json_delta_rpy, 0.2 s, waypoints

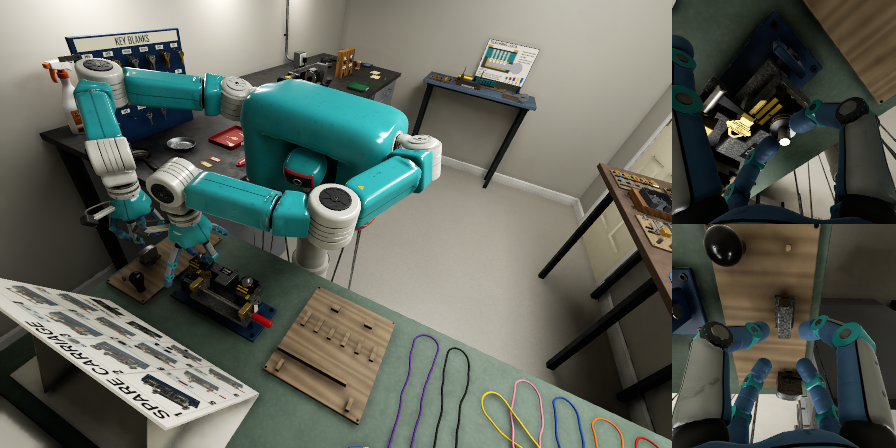R 432 -257 105, -1 0 -100, -69 -72 0, 38, tips 0 -25 123, 26 0 123, 0 26 123, -25 0 123. L 420 -87 116, -8 -1 -100, 0 -100 1, 18, tips 0 15 111, 87 0 116, 0 -16 111, -86 0 116. Base. Camera 750 343 661, -73 -26 -64, -43 89 14

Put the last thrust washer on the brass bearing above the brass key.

{"right": {"position": {"x": -0.2, "y": 0.0, "z": 0.1}, "thumb": {"thumb_x": 0.0, "thumb_y": -0.4, "thumb_z": 0.6}, "index": {"index_x": 0.3, "index_y": 0.0, "index_z": 0.1}, "middle": {"middle_x": 0.0, "middle_y": 0.3, "middle_z": 0.1}, "ring": {"ring_x": -0.3, "ring_y": 0.0, "ring_z": 0.1}}, "left": {"position": {"x": 0.0, "y": 0.0, "z": 0.1}, "grip": 0.20, "thumb": {"thumb_x": 0.0, "thumb_y": 3.1, "thumb_z": 0.1}, "index": {"index_x": 3.0, "index_y": 0.0, "index_z": -2.0}, "middle": {"middle_x": 0.0, "middle_y": -3.6, "middle_z": 0.2}, "ring": {"ring_x": -3.0, "ring_y": 0.0, "ring_z": -2.0}}}
